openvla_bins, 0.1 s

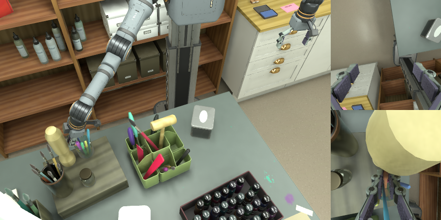R -402 134 1175, -41 57 72, -37 -82 44, 10. L 533 -273 1170, 0 61 79, -98 14 -11, 106. Camera 1240, 0 -61 -79

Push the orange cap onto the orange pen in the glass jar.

128 128 128 128 128 128 16 128 128 128 128 128 128 255
